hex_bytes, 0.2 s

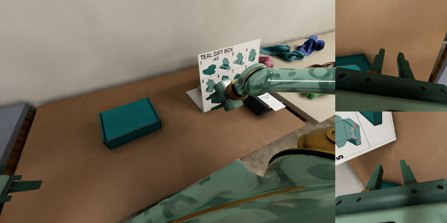R 200 394 355, -28 89 37, 39 46 -80, 40. L -373 366 36, 1 98 17, -100 1 -2, 30. Base. Head -25 52. Camera 527, 0 79 61, 100 0 0

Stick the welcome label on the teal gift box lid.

A008C972A8CB7C47EFA3A800800800800800800BA2800800800800800
